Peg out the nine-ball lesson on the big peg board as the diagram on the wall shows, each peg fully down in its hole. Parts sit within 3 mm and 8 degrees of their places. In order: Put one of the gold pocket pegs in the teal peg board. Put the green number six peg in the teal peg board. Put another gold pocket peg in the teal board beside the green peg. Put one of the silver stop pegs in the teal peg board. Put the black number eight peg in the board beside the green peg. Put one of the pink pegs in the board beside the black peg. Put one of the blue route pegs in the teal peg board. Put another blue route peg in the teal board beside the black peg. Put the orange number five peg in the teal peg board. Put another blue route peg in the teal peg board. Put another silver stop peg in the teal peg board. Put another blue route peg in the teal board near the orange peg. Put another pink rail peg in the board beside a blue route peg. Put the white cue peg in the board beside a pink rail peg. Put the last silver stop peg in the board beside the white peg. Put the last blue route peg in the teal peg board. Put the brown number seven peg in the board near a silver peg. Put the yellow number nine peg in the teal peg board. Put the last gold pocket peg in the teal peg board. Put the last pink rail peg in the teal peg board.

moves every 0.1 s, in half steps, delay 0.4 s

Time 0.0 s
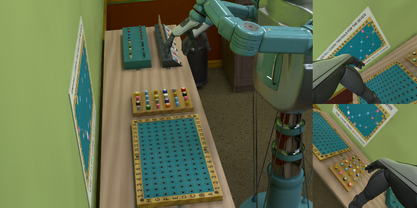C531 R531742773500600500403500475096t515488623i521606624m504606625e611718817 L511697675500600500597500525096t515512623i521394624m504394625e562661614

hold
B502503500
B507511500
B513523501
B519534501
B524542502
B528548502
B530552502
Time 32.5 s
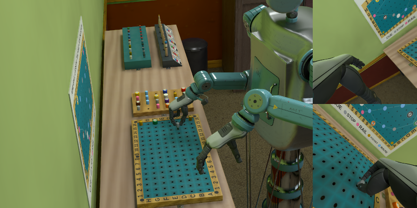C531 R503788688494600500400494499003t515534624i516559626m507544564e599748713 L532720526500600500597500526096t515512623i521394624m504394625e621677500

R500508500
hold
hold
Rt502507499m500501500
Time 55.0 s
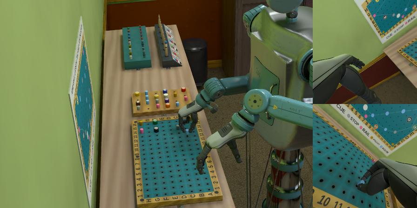C531 R513787673494600501401494508003t515533624i516558626m506544564e601748712 L532720526500600500597500526096t515512623i521394624m504394625e621676500

R500506500
R500508500
R500510500
R500510500
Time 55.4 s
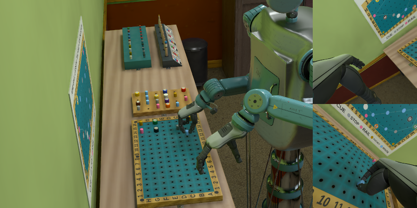C531 R513788673494600501401494508003t515533624i516558626m506544564e601748712 L532720526500600500597500526096t515512623i521394624m504394625e621676500

R500506500
hold
hold
R500502500t501505499i500495499
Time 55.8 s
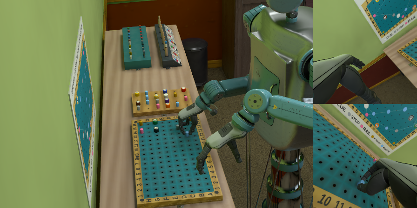C531 R513790673494600501401494508003t515533624i516558626m506544564e601748711 L532720526500600500597500526096t515512623i521394624m504394625e621676500

R500504500t500502500i500499500
Rt500499500i500501500
R500500500t500499500
R500492500t500498500i500502500
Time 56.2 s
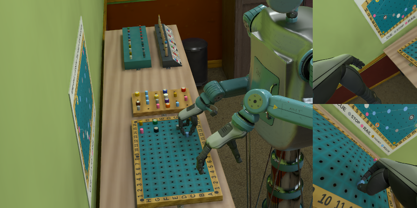C531 R513791673494600500401494508003t515533624i516559626m506544564e601748711 L532720526500600500597500526096t515512623i521394624m504394625e621676500

R499482501t500498500i500503500
R497470506t500494499i499508499m500500502
R493464513m500501504
R483468533500502500500t500497500i499505500m500499504
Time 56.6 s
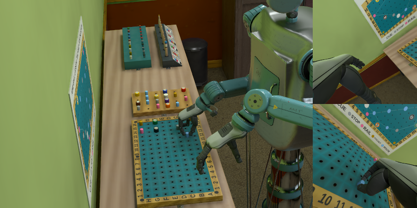C531 R513790673494600500401494508006t515531625i516560626m506544564e601748711 L532720526500600500597500526096t515512623i521394624m504394625e621676500

R472478556i500501500m500500503
R463488575500502500500m500498505
R458496586500504500500
R455500592e475478559
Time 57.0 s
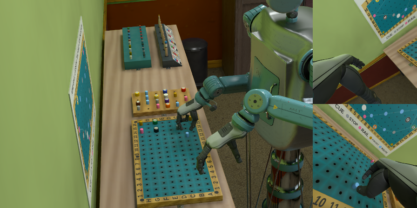C531 R511784677494600500401494509015t515526624i515567625m506544567e599748714 L532720526500600500597500526096t515512623i521394624m504394625e621676500

R454502594m500500502e474474560
R454500594501502501500m500501502e475474553
R455500592501504501500e475474548
R455500592e475474545
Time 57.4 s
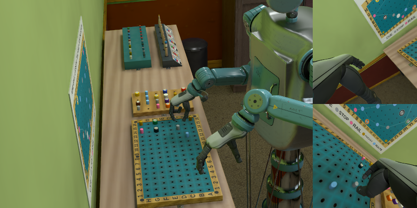C531 R503782694494600500401494511014t515526624i515567625m506542572e595744724 L532720526500600500597500526096t515512623i521394624m504394625e621676500

R455502592500502500500e473472541
R455502592500504500500e470472538
R457500594e470470535
R457500594
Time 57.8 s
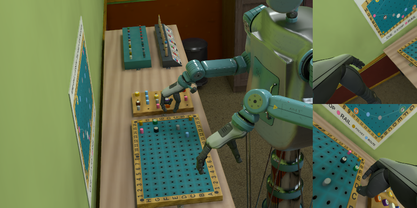C531 R493783714494600501401494512014t515526624i515567625m506543574e589739735 L532720526500600500597500526096t515512623i521394624m504394625e621677500

R455500592500502500500
R455502592500504500500
R455500592
R455500592501502501500
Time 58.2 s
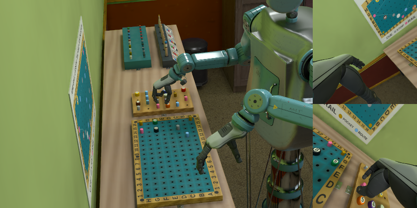C531 R484783733494600501401494514014t515526624i515567625m506543574e582732743 L532719526500600500597500526096t515512623i521394624m504394625e621676500

R457502591501502501500
R460506581
R466508569
R478514548500502500500
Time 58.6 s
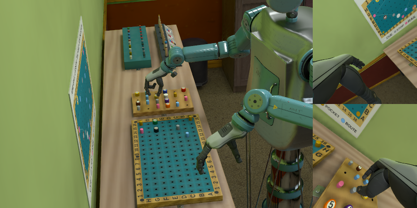C531 R475783753494600501401494516014t515526624i515567625m506543574e573726748 L532720526500600500597500526096t515512623i521394624m504394625e621676500

R487514529
R495512512
hold
hold
